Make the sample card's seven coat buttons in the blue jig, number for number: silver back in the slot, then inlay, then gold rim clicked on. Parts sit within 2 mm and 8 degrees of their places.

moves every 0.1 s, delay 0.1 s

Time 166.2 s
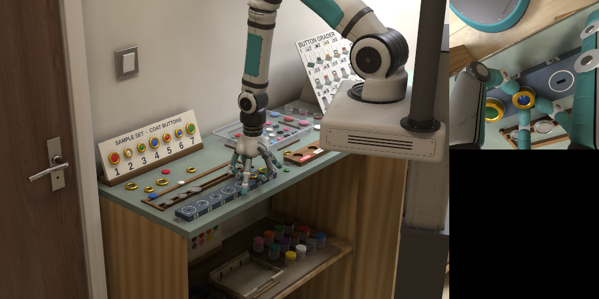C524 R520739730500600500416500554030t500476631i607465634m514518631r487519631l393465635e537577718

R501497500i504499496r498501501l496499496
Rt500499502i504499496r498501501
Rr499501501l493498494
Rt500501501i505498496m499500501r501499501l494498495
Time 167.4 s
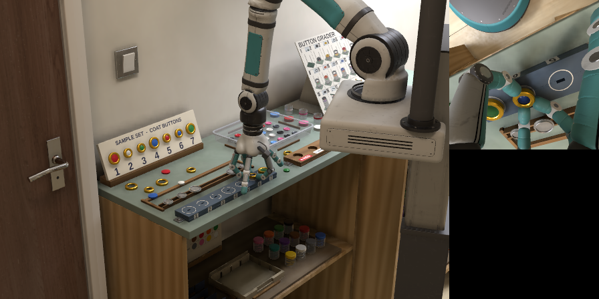C524 R520739730500600500416500554024t500480631i610464631m512516631r488516632l389464631e537576718

Ri494502505l506502505
Rt500518487i494502505m488483484r513482483l506502505
Rt500518488i494502504m488482484l506502504
Ri494502504l506502504
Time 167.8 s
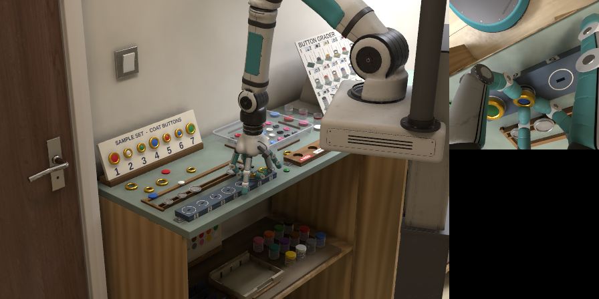C524 R520739730500600500416500554023t500482629i602467638m511517631r488517632l397467638e537576718

Ri494502504l505502503
Ri493502504r513481482l506502504
hold
hold
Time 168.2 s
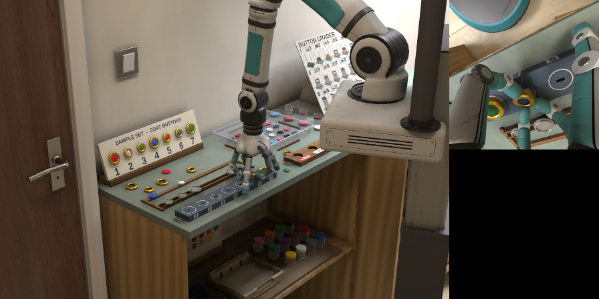C524 R520739730500600500416500554023t500482629i596469642m511517632r488517632l403469641e537576717

Ri497501502
Rt500513492m491487489r510486488
Rt500504498i499500500m497495497r504495497
Rt500499500i501500499m500499500r500500501l499500500
Rm501500500r500501500
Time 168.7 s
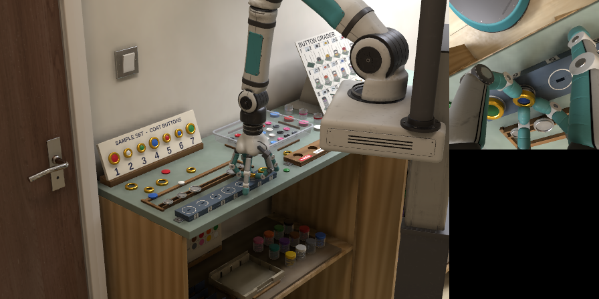C524 R520738730500600500416500554024t500481630i591470645m511517632r488516632l406470644e537576717

Rt500500499r499501500
Rm500501499r499501500l499500499
Rt500498499m501502499r498503500l501500500
Rm501502499r498503500
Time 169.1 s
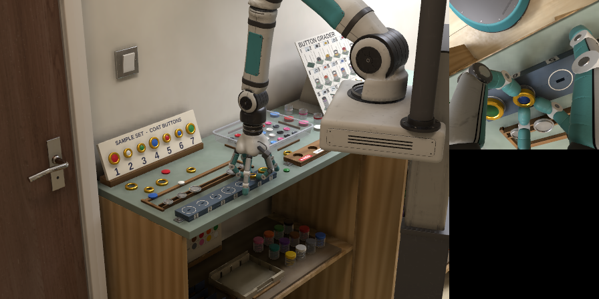C524 R520739730500600500416500554027t500479630i592470644m512518632r487518632l405470643e537576717

Rt500498499r498503501l501500500
Ri502499499l495498497
Rt500500501i506498497m501501501l492497495
R501497500i506498497l491497494
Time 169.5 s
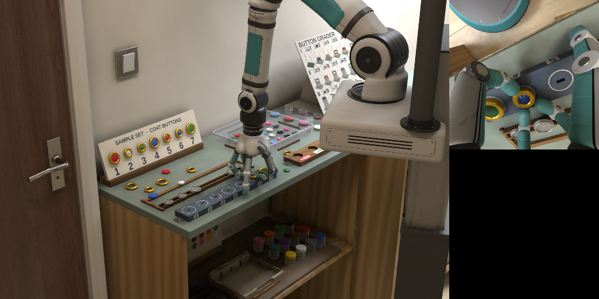C524 R520739730500600500416500554032t500477629i593470643m513520631r485521632l410471646e537576718

R501496500t500499502i510497493l486495490
Rt500498502i511497492l488496491
Ri511497492l483495487
R501499500i509497493m501500500
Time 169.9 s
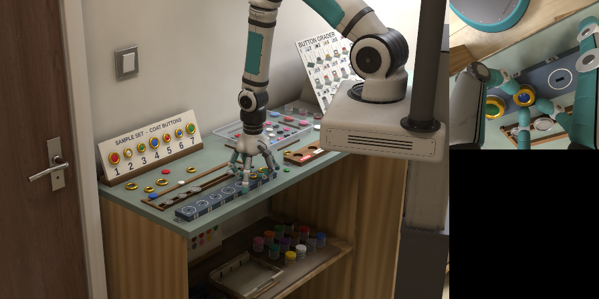C524 R520738730500600500416500554034t500476631i603467637m514521632r485521633l402468641e538576717

Rt500499501l490497492
Ri502499497l494498494
R501499500
R501498500t500502500m499499500r501498500
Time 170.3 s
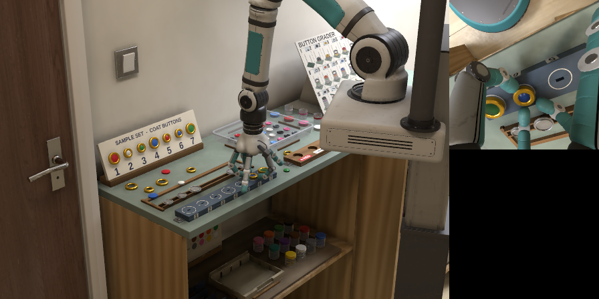C524 R520738730500600500416500554035t500475632i612464630m515521632r485521633l390465632e538576717

Rt500505500i503499497m497496500r503496500
Rt500505500r503496500
Rt500505500m497496500r503496500
Rt500505500m497496500r503496500
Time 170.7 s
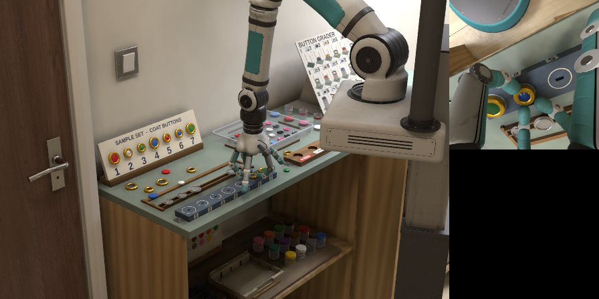C524 R520738730500600500416500554027t500479633i609464632m513518632r487518633l387464629e538575717

Rt500499500m499498500r500499500
Rt500502498i502499498m499499498r501498498l501500501
Rt500504496i500500499m498497497r502497496l503501503
Rt500504497i498501501m498498498r502498498l504501504
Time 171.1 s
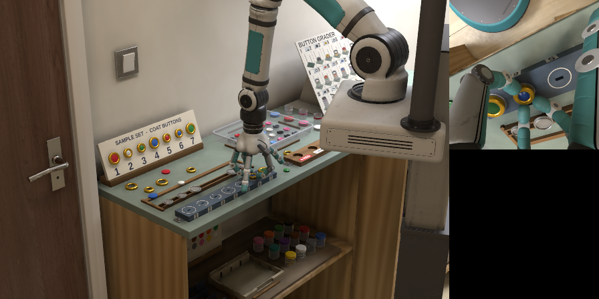C524 R520737730500600500416500554024t500480633i610464632m512516633r488516633l387464629e538575717

R501502500t500504497i497501502m498497498r503497498l506502505
R501503500t500505497i498501502m497496498l506502505
R501503500i499500501r503496498l506502505
Rt500506497i499500501m497496497l506502505
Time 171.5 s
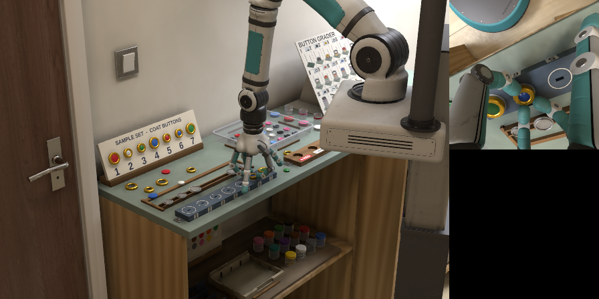C524 R520738730500600500416500554025t500480632i604466637m512517632r488516632l392465634e538576717

Ri498501502l506502504
Ri497501502l506502504
Rl506502504
Rl507502504
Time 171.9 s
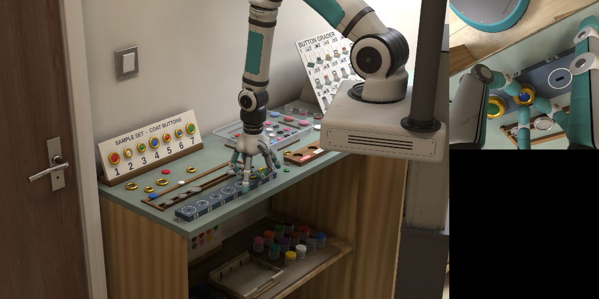C524 R520738730500600500416500554025t500480632i601467639m512517632r488516632l400468640e538576717

Rt500507496m496494497r504495497l504501502
R501505500t500509495i504499497m495493496r505493496l501500500
R501508500t500510494i506498496m494493495
R501510499m494492495r506492495l498499499
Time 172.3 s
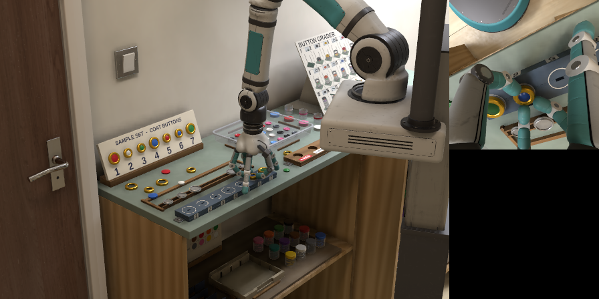C524 R520738730500600500416500554025t500480632i597468642m512517632r488517632l406469643e538576717

R501511499t500511494
R501511500t500511493m493491494r507491494
R501512500
hold
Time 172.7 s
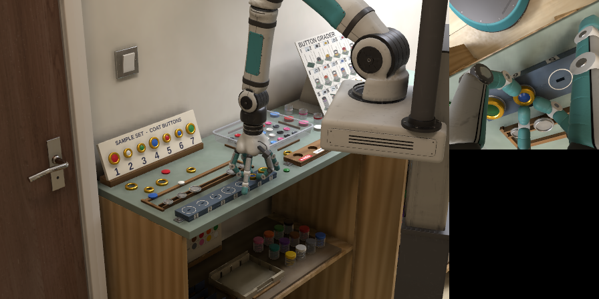C524 R520738730500600500416499554025t500480631i602467638m512516631r488517631l404469642e537576718

Rt500513493r507490494l501501501
hold
Rt500514493i499500500m492490494r508490494l502501501
hold
Rt500515492i499500500m491489493r508489493
Rt500512494m493492495r507491495l501500500
